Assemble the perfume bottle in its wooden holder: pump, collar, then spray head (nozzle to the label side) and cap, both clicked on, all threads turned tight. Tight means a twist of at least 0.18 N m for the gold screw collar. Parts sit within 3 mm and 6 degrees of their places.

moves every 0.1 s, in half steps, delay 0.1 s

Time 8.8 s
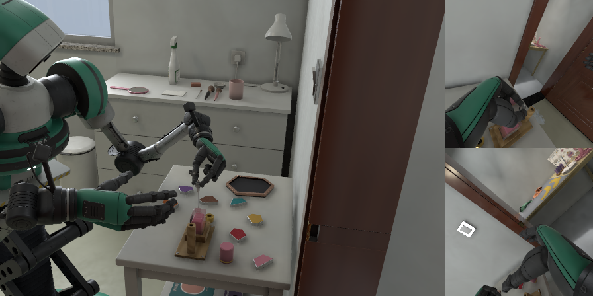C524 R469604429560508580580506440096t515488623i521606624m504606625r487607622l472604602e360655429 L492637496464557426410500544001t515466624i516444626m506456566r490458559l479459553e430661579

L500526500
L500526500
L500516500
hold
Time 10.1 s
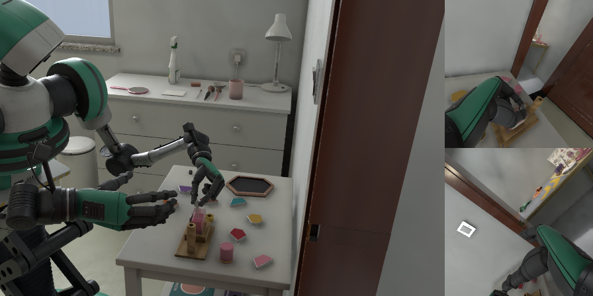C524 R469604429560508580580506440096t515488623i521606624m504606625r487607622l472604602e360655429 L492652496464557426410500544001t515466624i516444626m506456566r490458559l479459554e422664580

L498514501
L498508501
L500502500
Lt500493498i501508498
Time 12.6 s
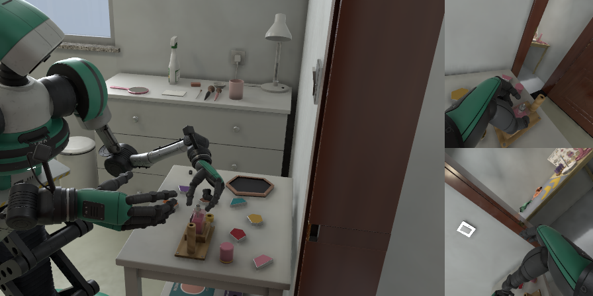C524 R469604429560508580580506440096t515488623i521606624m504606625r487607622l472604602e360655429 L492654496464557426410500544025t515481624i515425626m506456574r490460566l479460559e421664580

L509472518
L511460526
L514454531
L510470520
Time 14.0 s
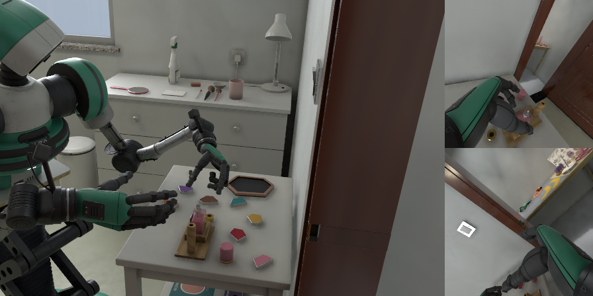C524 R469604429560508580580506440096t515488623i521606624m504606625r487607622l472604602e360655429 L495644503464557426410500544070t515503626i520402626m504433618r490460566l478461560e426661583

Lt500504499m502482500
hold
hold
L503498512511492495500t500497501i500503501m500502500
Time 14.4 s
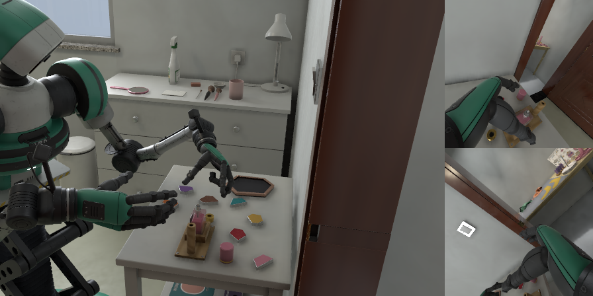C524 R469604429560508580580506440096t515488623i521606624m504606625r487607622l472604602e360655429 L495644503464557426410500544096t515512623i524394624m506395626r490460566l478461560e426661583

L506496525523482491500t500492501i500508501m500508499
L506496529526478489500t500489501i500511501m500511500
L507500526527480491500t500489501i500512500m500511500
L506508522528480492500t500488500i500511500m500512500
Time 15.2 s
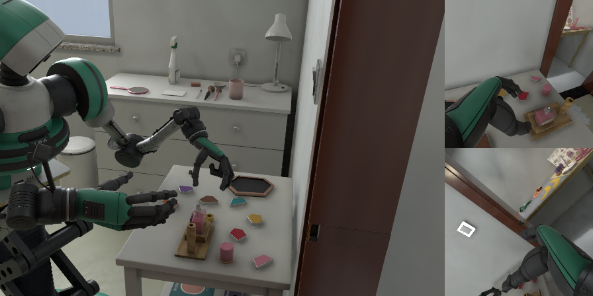C524 R469604429560508580580506440096t515488623i521606624m504606625r487607622l472604602e360655429 L498648512489582444402500519059t515490625i524417626m507416625r490460566l478461560e428658590

L501528502528478497500t500491500i500505500m500505500
L500528500527478498500t500497500i500504500m500504500
L500528500528480499500t500497500
L500530500529480501500t500498499i500504499m500503499
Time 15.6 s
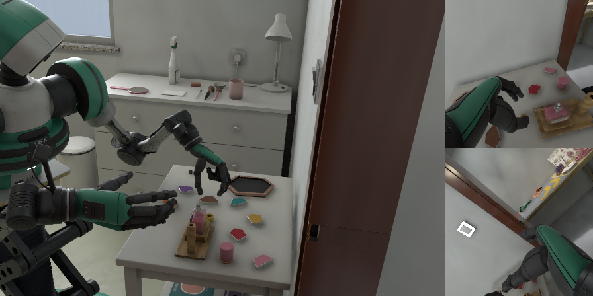C524 R469604429560508580580506440096t515488623i521606624m504606625r487607622l472604602e360655429 L499654513499592462400500503039t515480625i524426626m507426625r490460566l478461560e430657589

L502530499529480501500t500499500i500501500m500501500
L502530499527478502500
L501530497528478504500
L501530497527480507500
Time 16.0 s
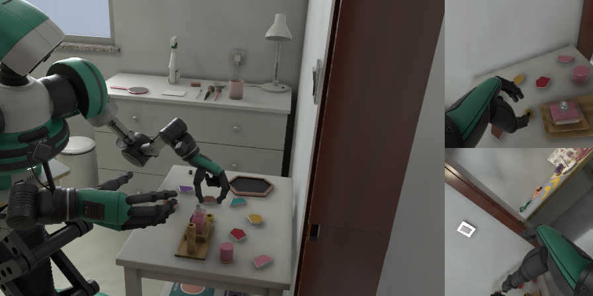C524 R469604429560508580580506440096t515488623i521606624m504606625r487607622l472604602e360655429 L499661514502598482401500487036t515479624i524428626m507428625r490460566l478461560e436655585

L502528499525482506500
L500518500516488504500
hold
hold
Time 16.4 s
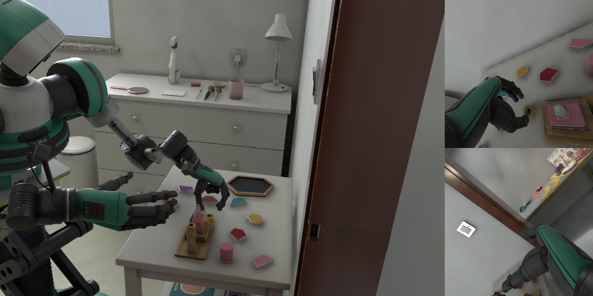C524 R469604429560508580580506440096t515488623i521606624m504606625r487607622l472604602e360655429 L499667514500600500403500474036t515479625i524428626m507428625r490460566l478461560e440655578

hold
L497510499
L495520499
L495528499
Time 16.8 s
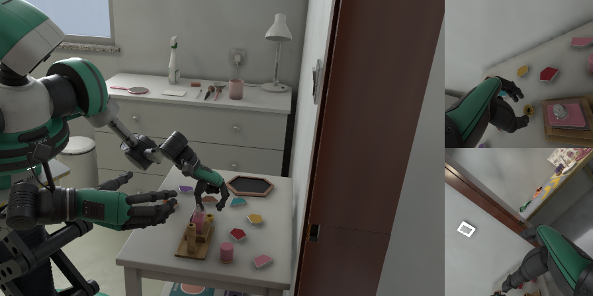C524 R469604429560508580580506440096t515488623i521606624m504606625r487607622l472604602e360655429 L499668514500600500403500474036t515479625i524428626m507428625r490460566l478461560e440655578

L497530499
L500526500
L500520500
L500514500
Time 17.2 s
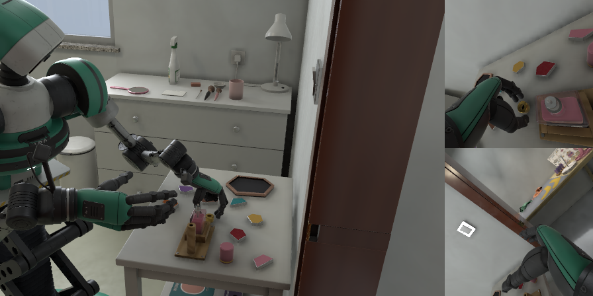C524 R469604429560508580580506440096t515488623i521606624m504606625r487607622l472604602e360655429 L498674514500600500403500474036t515479625i524428626m507428625r490460566l478461560e437656579

L498512501
L498508501i500499500
Lm500499500
hold
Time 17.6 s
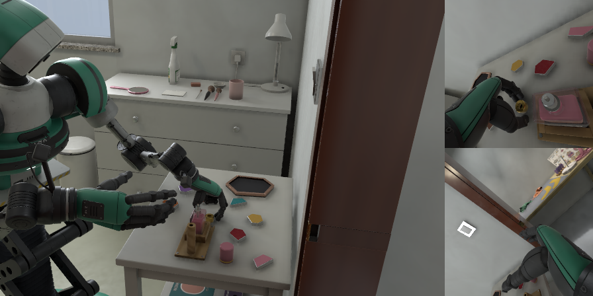C524 R469604429560508580580506440096t515488623i521606624m504606625r487607622l472604602e360655429 L498676514500600500403500474036t515479624i524428626m507428625r490460566l478461560e436657579

hold
L500508500e513488513
Le533468531
L500508500t501500500e546454540
Le547446539
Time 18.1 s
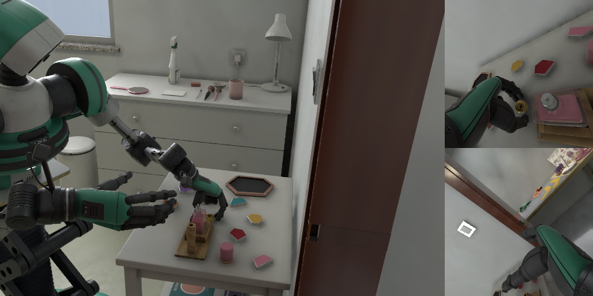C524 R468604429560508580580506440096t515488623i521606624m504606625r487607622l472604602e360655429 L498675514500600500403500474036t514479624i524428626m506428625r490460566l478461560e440653582

L498508501e544444534
Le541442529
Li500500499e538442524
L498510501e535442519
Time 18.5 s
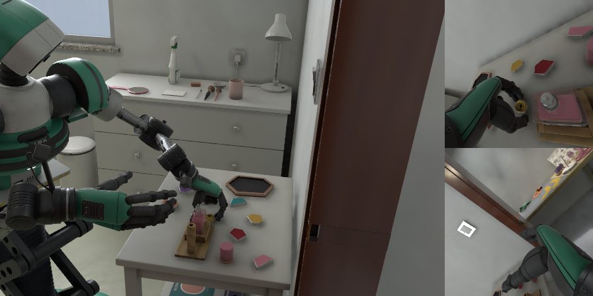C524 R469604429560508580580506440096t515488623i521606624m504606625r487607622l472604602e360655429 L498675514501600500403500474036t514478624i524427626m507427625r490460566l478461560e450641589

Lt502500500m500501500e532444513
Li500500501e530446510
Lt502501500i500500501e526446508
L498510501e523448503
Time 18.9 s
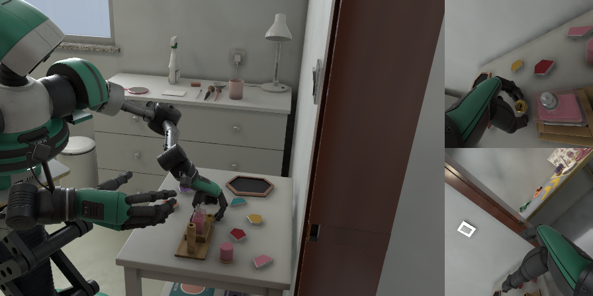C524 R468604429560508580580506440096t515488623i521606624m504606625r487607622l472604602e360655429 L498675514501600500403501474036t514478624i524428625m506427625r490460566l478461560e457629592

Le521450499
Le520452497
Le518452496
L497512502t503501501m499500500e516452492
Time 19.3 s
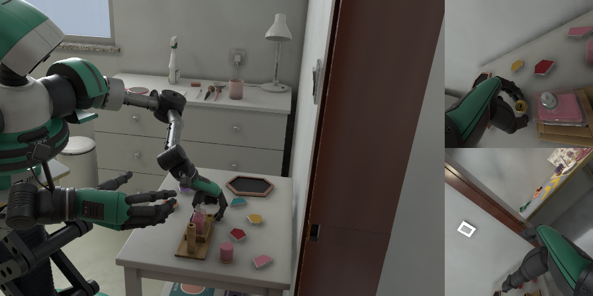C524 R468604429560508580580506440096t515488623i521606624m504606625r487607622l472604602e360655429 L499675514501600499403501474036t514478624i524428625m506428625r490460566l478461560e462618592

Le514452492
Lm499500501e513454487
L497512502502500503500e512454485
Lm501500500e512454481
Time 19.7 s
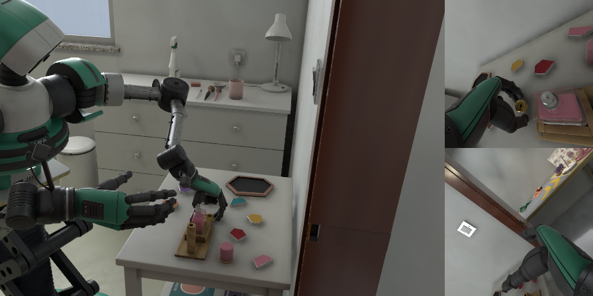C524 R468604429560508580580506440096t515488623i521606624m504606625r487607622l472604602e360655429 L499675514501600499403501474035t515478624i524427626m506428625r490460566l478461560e465607591

Le511450479
Lt501500501i500502500m501501500e510450478
L497510502t500496500i500506500m500505500e506464482
L497506502t500495500e502484492
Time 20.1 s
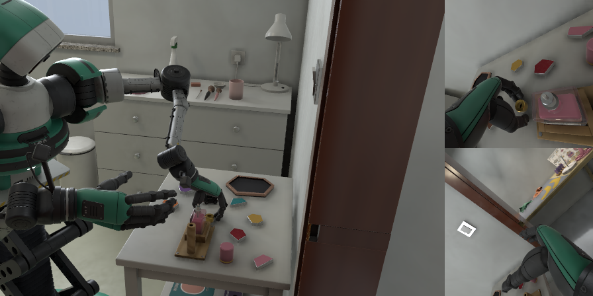C524 R468604429560508580580506440096t515488623i521606624m504606625r487607622l472604602e360655429 L499675514501600499403501474035t516477625i524427626m506428625r490460566l478461560e467596588

L498504501t499494500m500505500
Lt499495500i500507500m500505500
Lt500495500i500507500m500505500
Lt500495500i500507500m500505500
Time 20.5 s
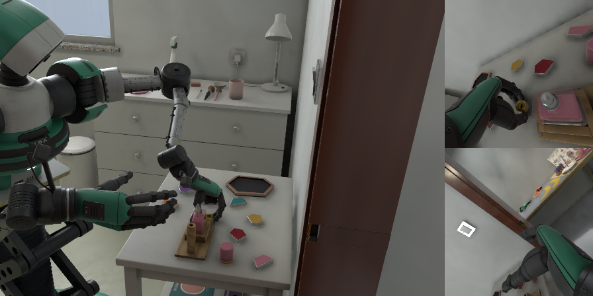C524 R469604429560508580580506440096t515488623i521606624m504606625r487607622l472604602e360655429 L499675514500600500403500474024t515473625i524433626m506435625r490460566l478461560e467593587

Lt500499499i499508499m500500499
Lt500496499i499504499m500502499
L497494499501498502500t500491497i499505498m500504498r500500499l501500499
L496480500501494502500t501485496i499506498m500506498r500500497l501500497
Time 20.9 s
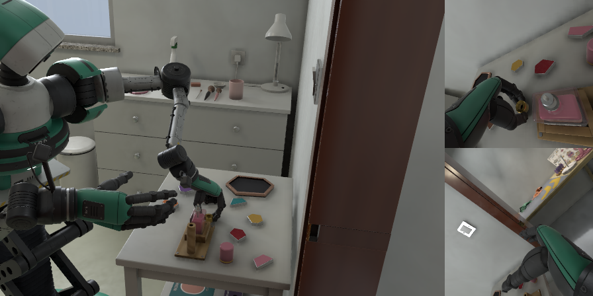C524 R469604429560508580580506440096t515488623i521606624m504606625r487607622l472604602e360655429 L499675514500600500403500474022t515473625i524436626m506436625r490460566l478461560e467593587

L497452499500484500500
L497430495500472500500t502487497r500500497l501500497
L495414489500464500500t502486497i499507498m499506498r500500497l501499497e505464474
L495402484501462502500i498508498m499507498e504452465
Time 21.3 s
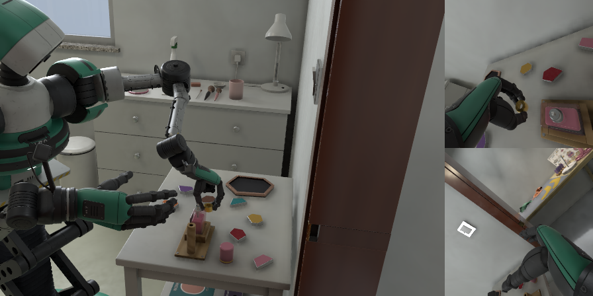C524 R469604429560508580580506440096t515488623i521606624m504606625r487607622l472604602e360655429 L498663513500600500409500459020t515471624i524436626m507436625r490460563l479461556e467591586

L491404470503462501500t502486496r500500497l500500498e506456452
L484414454502462499500r500500497l500500498e507460430
L474444431501462502500l500500498e505462401
L467474412501462502500e497458380
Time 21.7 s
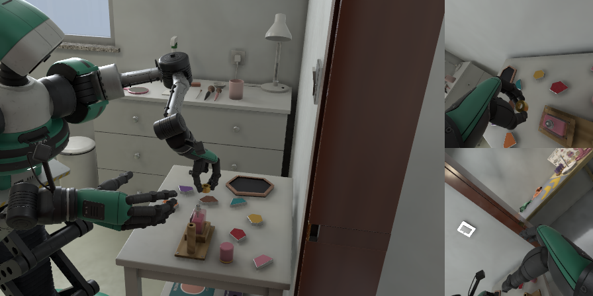C524 R469604429560508580580506440096t515488623i521606624m504606625r487607622l472604602e360655429 L495644506500600499424500435019t515471624i524436626m506437625r491460559l479460553e469582575

L474496431503456501500r499499498l500499499e487458391
Re496496505 L489498471502448499500e483466426
Re499500503 L498498497500442500500e485476453
L500502504498442501500r500499499l500499499e490492461
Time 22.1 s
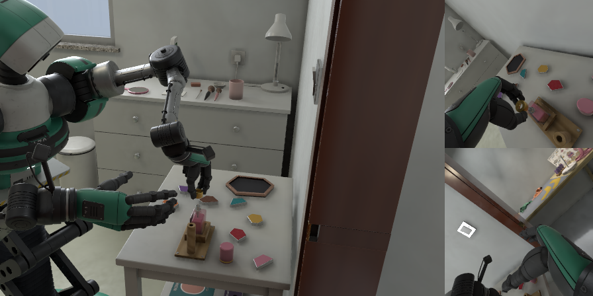C524 R469604429560508580580506440096t515488623i521606624m504606625r487607622l472604602e359654430 L491643494500600500452501412019t515471624i524436626m506437625r490459557l479459552e466573553

L503498501500460500500
L502498499500484500500
Lr500498499
hold
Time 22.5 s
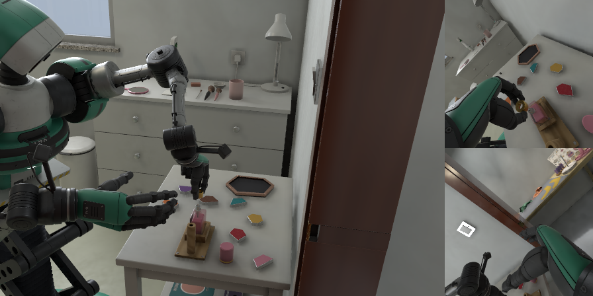C524 R469604429560508580580506440096t515488623i521606624m504606625r487607622l472604602e360655430 L491643494500600500475500403019t515471624i524436626m506437625r490458556l478459551e465572548

L498500501
L502512499
L502528496
L502532496
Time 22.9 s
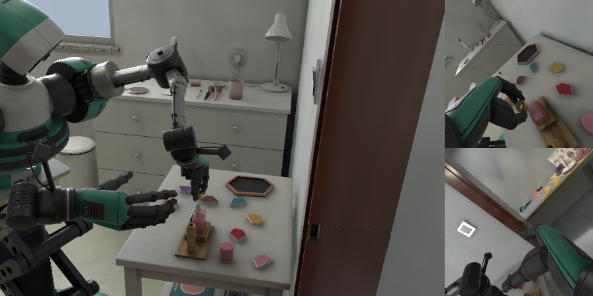C524 R469604429560508580580506440096t515488623i521606624m504606625r487607622l472604602e359654430 L491644494500600500474500403019t515471624i524436626m506437625r490457556l478459551e465573548

L502526499
L500520500e500504493
L500516500
L500514500
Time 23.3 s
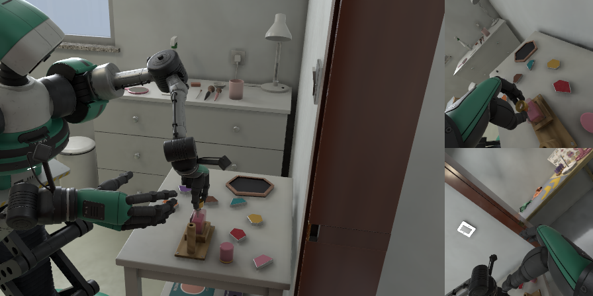C524 R469604429560508580580506440096t515488623i521606624m504606625r487607622l472604602e360655429 L491650494500600500474500403019t515471624i524436626m506437625r490457556l478459551e465575546

L500514500
L498512501
hold
hold
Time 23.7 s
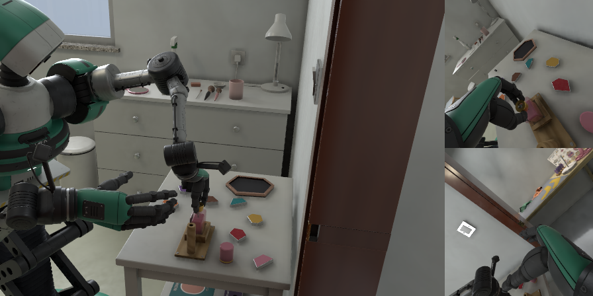C524 R469604429560508580580506440096t515488623i521606624m504606625r487607622l472604602e360655429 L491653494500600500474500403019t515471624i524436626m506437625r490457556l478459551e466577546

hold
hold
L501504502500506500500
L500506500500512500500
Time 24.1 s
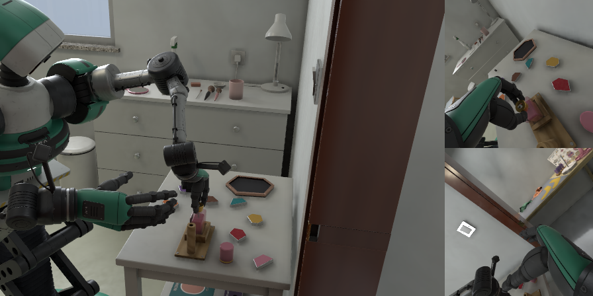C524 R469604429560508580580506440096t515488623i521606624m504606625r487607622l472604602e360655429 L491653494500600500474500404019t515471624i524436626m506437625r490457556l478459551e466577546

L500506500500520500500
L500502500500532500500
L499502503500560500500e502480529
L501502502497586499500
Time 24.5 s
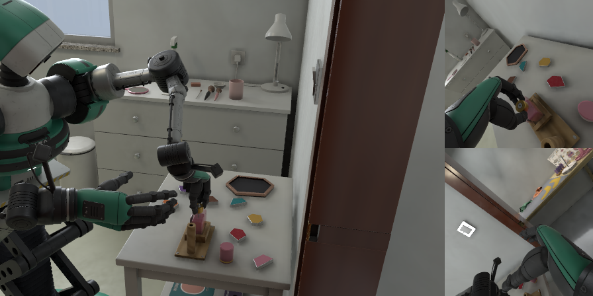C524 R469604429560508580580506440096t515488623i521606624m504606625r487607622l472604602e360655429 L491654494500600500454500411019t515471624i524436626m506437625r490457556l478459551e466576548

L500502500497598499500e499470564
L498502501498600501500
L497502499500598500500e506510590
L499502498500598500500t500486496m500505498e506530602
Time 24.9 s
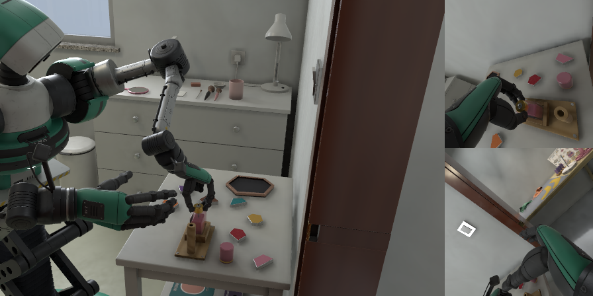C524 R469604429560508580580506440096t515488623i521606624m504606625r487607622l472604602e360655430 L491654494500600500406500465019t516471624i524436626m506438625r490457556l478459551e466570561

L500502500498598501500
L499500498498600501500e490532602
L499500498498600501500e487548594
L498502501497598502500
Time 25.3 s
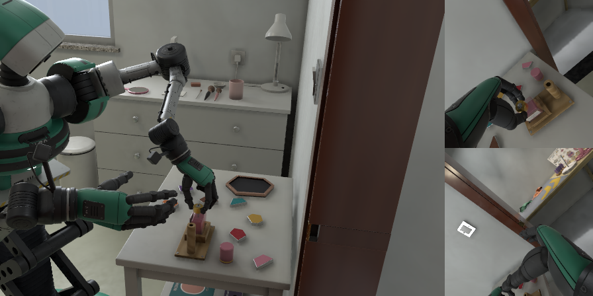C524 R469603429560508580580506440096t515488623i521606624m504606625r487607622l472604602e360655429 L491654494500600501408500538019t515471624i524436626m505437625r490457556l478459551e466577582

L500502500496588500500
L500502500498580501500e489508532
L500502500498576501500
L500500500498574501500
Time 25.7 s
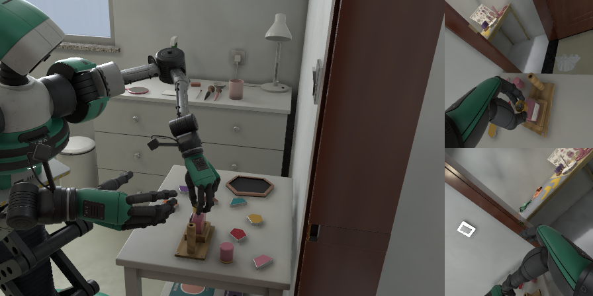C524 R469603429560508580580506440096t515488623i521606624m504606625r487607622l472604602e360655429 L492654494500600501450499587019t514471624i523436626m505437625r490457556l478459551e463583595

L500500500498572501500
L500500500498574501500
L502500499498578501500
L502500499498584501500
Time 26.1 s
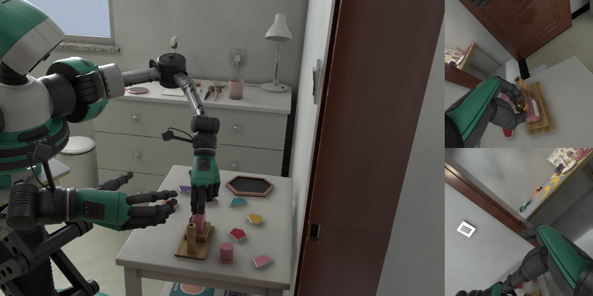C524 R469604429560508580580506440096t515488623i521606624m504606625r487607622l472604602e359655430 L492654494500600500503500600019t514471624i523436626m505437625r490457556l478459551e463587594

L500500500500592500500
L500498500499598498500e524518429
L499498498497600499500
L502500499500600500500e518508402
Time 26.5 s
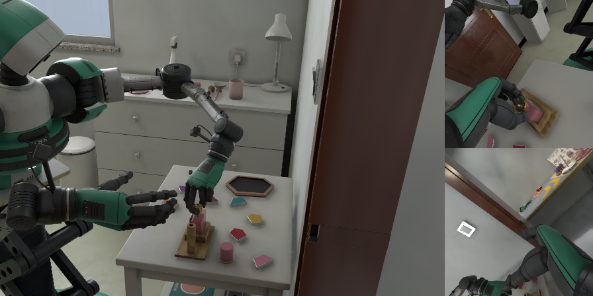C524 R469604429560508580580506440096t515488623i521606624m504606625r487607622l472604602e360655429 L492654494500600500566500575019t515471624i524436626m505437625r490457556l478459551e468592583

L502498499502600499500
L499498498502600499500
L500500500502600499500e495498404
L500500500501600497500
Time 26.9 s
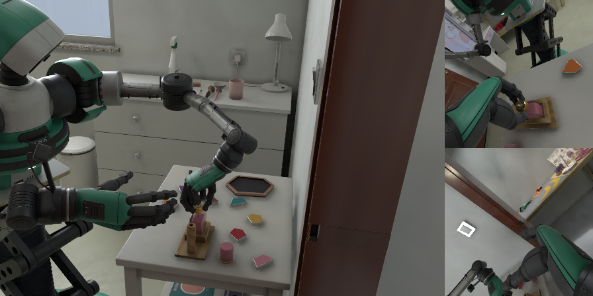C524 R469604429560508580580506440096t515488623i521606624m504606625r487607622l472604602e360655429 L491654494499600499600501509019t515471624i524436626m505437625r490457556l478459551e471595562

L502500499501600497500
L502498499502588499500e486490443
L501498502503550498500
L501498502502516496500
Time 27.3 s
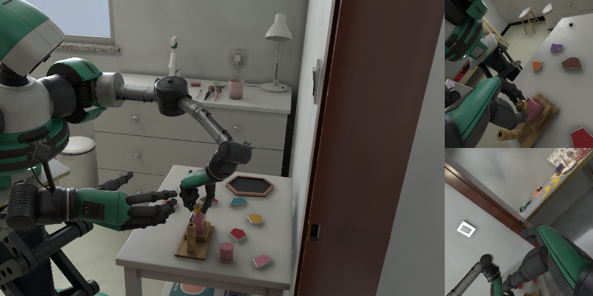C524 R469604429560508580580506440096t515488623i521606624m504606625r487607622l472604602e360655429 L491654493499600499584501446019t515471624i524436626m505437625r490457556l478459551e469594547

hold
Lt500487497i499509497
hold
hold
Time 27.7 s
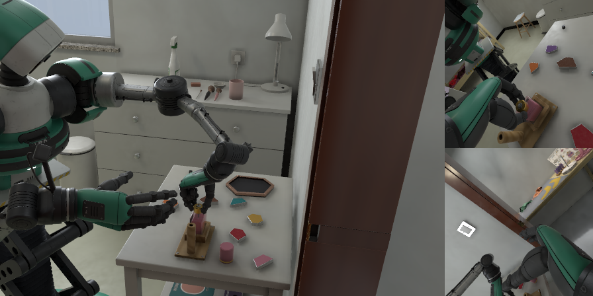C524 R469604429560508580580506440096t515488623i521606624m504606625r487607622l472604602e360655429 L491654494500600500583500444019t515471625i524436626m505437625r490457556l478459551e468593546

hold
hold
L501498502500496500500t500491498i499505499m500503499
L501496502500492500500t500498500i500501500m500501500
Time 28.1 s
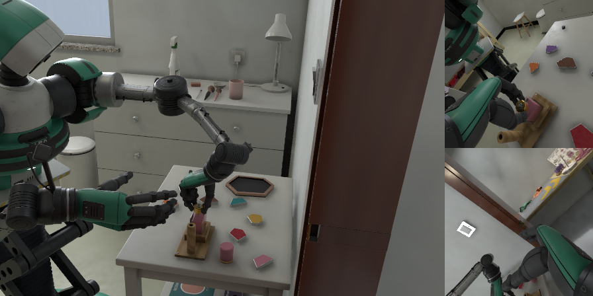C524 R469604429560508580580506440096t515488623i521606624m504606625r487607622l472604602e360655429 L492654494500600500583500444020t514471625i524436626m505437625r490457556l478459551e468593546

L501496502500484500500t500501500i500499500m500499500
L501498502500470500500t500501500i500499500m500499500
L500498500500442500500t500502500i500498500m500498500
L498498501500416500500t501502500i500497500m500498500e511504557
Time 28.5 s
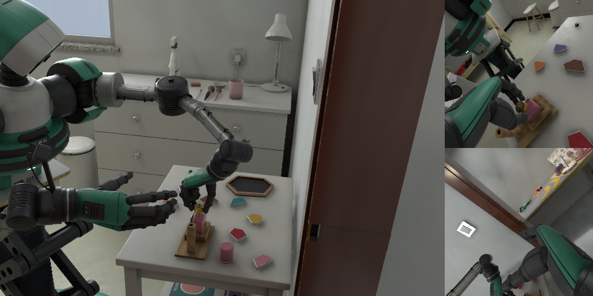C524 R469604429560508580580506440096t515488623i521606624m504606625r487607622l472604602e360655429 L492654494500600500592500461023t514473625i524435626m505435626r490457556l478459551e469594547

L499500503500404500500t501504500i500495500m500495500r500501502l500501501
L499498503500400500500i500496499r500503503l500502505e507498592
L498498501500398500500t500501499r500501505l500501504
L497498499498398501500m501499500r500501503l500501503e493492603
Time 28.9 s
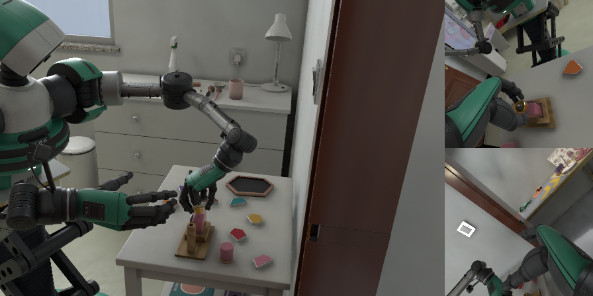C524 R469604429560508580580506440096t515488623i521606624m504606625r487607622l472604602e360655429 L492654494501600501595499531032t515477625i524430625m506431626r490459558l478460554e471594563

L497498499498400501500r500499505l500500502
L498498501498400501500i500501500r500501505
L498500501499400498500r500501505l501500502e473482587
L498500501499400498500r500500502
